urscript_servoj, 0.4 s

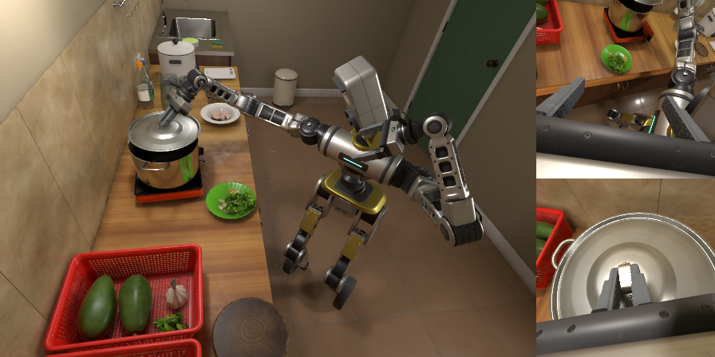R joints 61 86 -21 75 -105 81 0, 442 -654 1149, 69 -22 -69, -31 -95 0, 15. L joints 108 34 -35 111 -59 90 32, 259 42 1305, 13 -76 -63, -94 -29 16, 110. Torso joints 367. Camera 1051 237 1844, -62 -39 -68, -60 79 9
servoj([1.0567, 1.5008, -0.3684, 1.3025, -1.8327, 1.4110, 0.0059]) # right
rq_move(220) # right
servoj([1.8876, 0.5922, -0.6075, 1.9366, -1.0212, 1.5705, 0.5576]) # left
rq_move(0) # left
set_torso([0.367])

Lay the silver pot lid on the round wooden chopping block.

servoj([1.0797, 1.4832, -0.3603, 1.3061, -1.8534, 1.4379, 0.0062]) # right
rq_move(254) # right
servoj([1.8871, 0.5931, -0.6068, 1.9372, -1.0206, 1.5704, 0.5576]) # left
